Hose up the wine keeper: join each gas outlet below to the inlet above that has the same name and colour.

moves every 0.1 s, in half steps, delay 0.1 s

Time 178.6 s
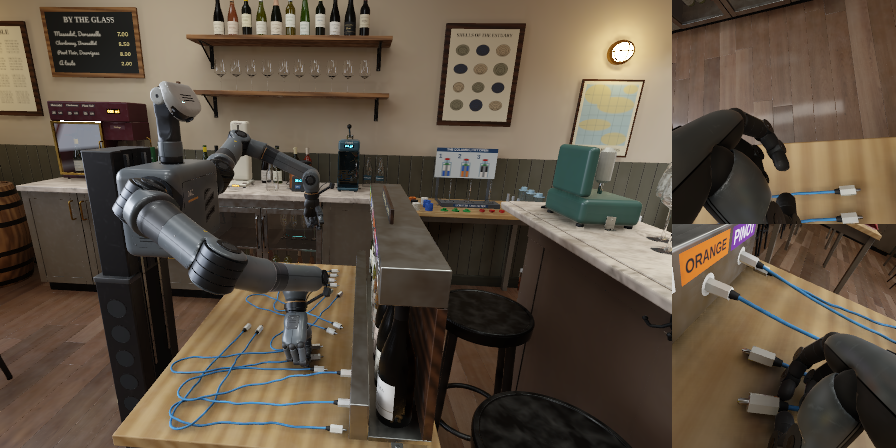C517 R481661457524597503478509403000t517533607i525557608m506543575r487540567e440572413 L481616618531580449536440428011t517473607i526435609m506456575r487460567e394526631

Rt500504501i500496501
Rt500501500i500499500
R500502500501500501500t501506497i500495497m500500498r500500498
R500490500504500502500t501510494i499491493m500500497r500500497 L501500499
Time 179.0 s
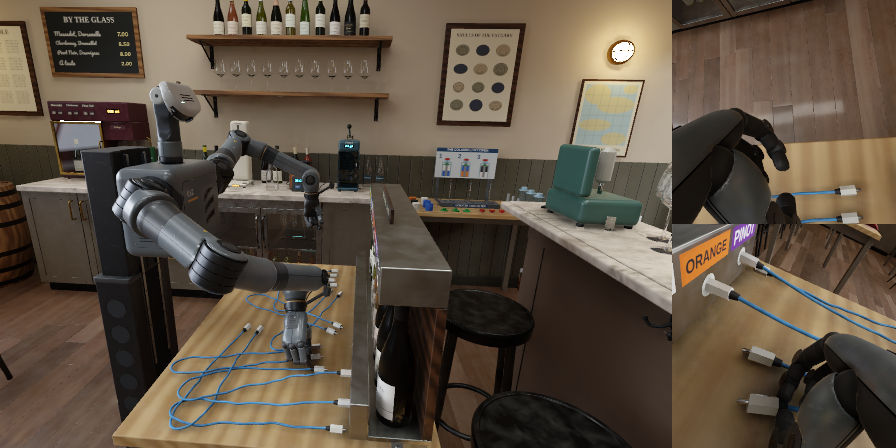C517 R481661457524597503478509403000t517535608i525555609m506543575r487540567e440572413 L481616618531580449536440428011t517473607i526435609m506456575r487460567e394526631

R500474500507502502500t502511494i499489493
R501472499524510505500t501508497i499492496m500500497r500500497
R501482499542518507500t502504499i500496499m500500497r500500497
R500488500551520508500t502505498i500495498m500500497r500500497
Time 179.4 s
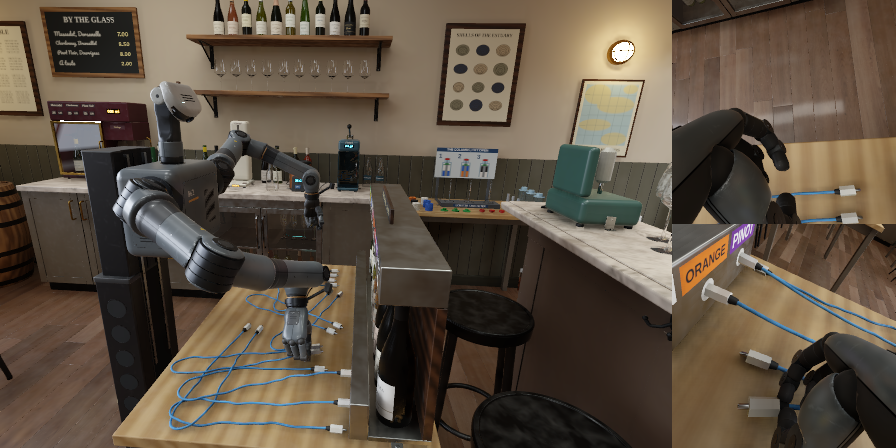C517 R481657458522597514473520406000t516536607i525554608m506544571r487541563e435570406 L481616618531580449536440428011t517473607i526435609m506456575r487460567e394526631

R503490500551520505500t502507497i499493496m500500497r500500497
R504490502551522502500t502509496i499492495m500500497r500500497
R507490502551522502500t502510496i499491495m500500497
R515490505538518500500t503511495i499490494m500500497r500501498
